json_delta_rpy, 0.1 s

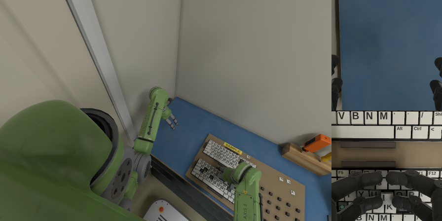R 430 -118 30, 23 1 -97, 2 -100 0, 3, tips 18 -12 129, 18 7 129, -18 14 131, -18 -13 131. L 489 332 134, 21 0 -98, 0 -100 0, 126, tips 18 74 147, 18 -74 147, -18 -74 147, -18 74 147. Base. Camera 96 46 787, 53 38 -75, 58 -81 0

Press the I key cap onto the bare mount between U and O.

{"right": {"position": {"x": 0.0, "y": -0.1, "z": -2.5}, "grip": 0.00, "index": {"index_x": 0.0, "index_y": -0.6, "index_z": -0.9}, "middle": {"middle_x": 0.0, "middle_y": -1.0, "middle_z": -0.5}, "ring": {"ring_x": 0.0, "ring_y": 1.0, "ring_z": -0.1}}}
